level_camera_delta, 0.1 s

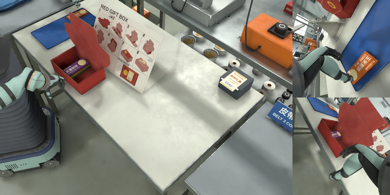R -406 938 791, 0 100 0, 46 0 89, 63, tips 12 1 105, 18 76 106, 4 77 105. L -449 970 1518, 16 98 13, -65 1 76, 63, tips 12 -1 105, 18 -77 105, 3 -77 106. Base. Camera 1870, -1 78 62, 100 1 0

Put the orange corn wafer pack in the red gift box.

R499500499500500500499t500500500i500500500m500499500 L500500499501500500500t500501500i500500500m500499500 B500500500
